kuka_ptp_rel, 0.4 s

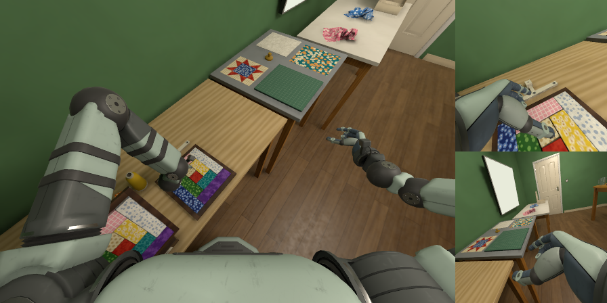R joints 152 67 -24 120 -35 29 -12, 501 -380 255, 68 57 -46, 64 -77 0, 33, tips 13 7 105, 13 70 106, 5 36 62, -8 34 55. L joints 103 8 25 118 53 55 84, 477 189 99, 43 -34 -84, -61 -80 0, 51, tips 13 4 105, 13 -83 105, 6 -37 62, -8 -34 55. Torso joints 811. Base. Head 0 58. Camera 123 -3 749, 53 0 -85, 0 -100 0

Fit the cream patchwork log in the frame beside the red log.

R: PTP_REL {A1 0.02, A2 -0.01, A3 -0.05, A4 -0.06, A5 -0.01, A6 -0.07, A7 0.06}
L: PTP_REL {A1 13.68, A2 9.72, A3 -14.40, A4 1.49, A5 -34.55, A6 -0.93, A7 -27.94}
L: GRIP(51.6)
